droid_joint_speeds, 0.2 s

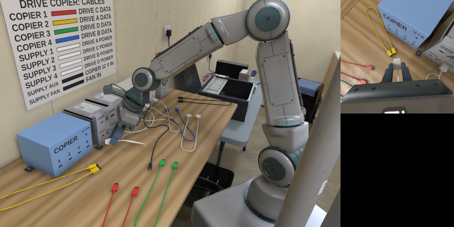R joints -9 18 39 115 8 27 -38, 404 386 98, 11 46 -88, 97 -25 0, 22. Torso joints 579. Base. Camera -248 565 548, 76 -45 -47, -48 -88 6

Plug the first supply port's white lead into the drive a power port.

[0.04, -0.09, -0.30, 0.01, -0.01, -0.09, 0.39, 1.00, 0.000, 0.000, 0.000, 0.00]
